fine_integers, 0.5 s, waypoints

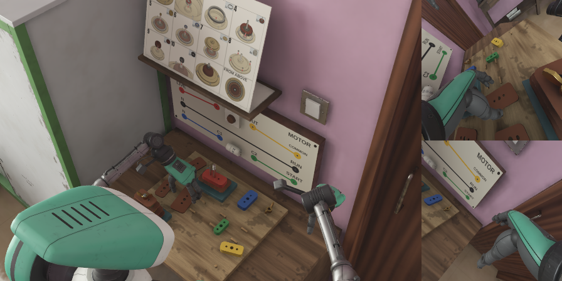R 506 -307 273, 0 0 -100, 100 0 0, 96, tips 15 -12 123, 21 106 124, 4 106 125, -13 107 122, -28 104 102. L 538 149 54, 0 -1 -100, 2 100 -1, 68, tips 15 -7 125, 23 -90 126, 6 -90 125, -10 -40 66, -21 -39 59. Base. Camera -306 -464 1385, 60 35 -72, 48 -88 -3
50632,-30692,27307,-22212,-22214,2,9600,1494,-1202,12307,2112,10563,12425,394,10631,12533,-1255,10666,12163,-2814,10435,10224,53825,14868,5426,-324,-31394,171,6756,1519,-733,12525,2328,-9017,12590,614,-8961,12499,-987,-4035,6571,-2109,-3910,5887,0,0,0

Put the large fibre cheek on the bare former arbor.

50647,-30706,27295,-22207,-22218,-3,9600,1492,-1200,12307,2112,10562,12425,393,10631,12533,-1256,10666,12164,-2815,10434,10224,53861,14876,5160,-337,-31425,44,6741,1513,-624,12471,2330,-8926,12543,612,-8902,12494,-986,-4033,6662,-2091,-3907,6014,-5,0,0
